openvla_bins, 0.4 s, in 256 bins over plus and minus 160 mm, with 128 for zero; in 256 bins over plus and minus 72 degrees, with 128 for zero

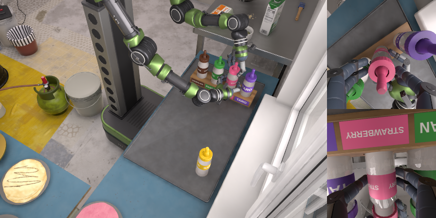R 352 -146 1415, 51 -54 67, -86 -41 32, 48, tips 0 -32 144, 12 33 146, -12 33 146. L 355 -197 1358, 0 60 80, 33 75 -57, 54, tips 0 36 145, 12 -35 146, -12 -35 146. Base. Camera 1137, -1 -61 -79

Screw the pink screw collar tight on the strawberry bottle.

128 128 128 128 128 128 67 128 128 128 128 128 128 128 128 128 128 128 128 128 127 127 111 128 128 128 128 128 128 128 128 128 128 128 128
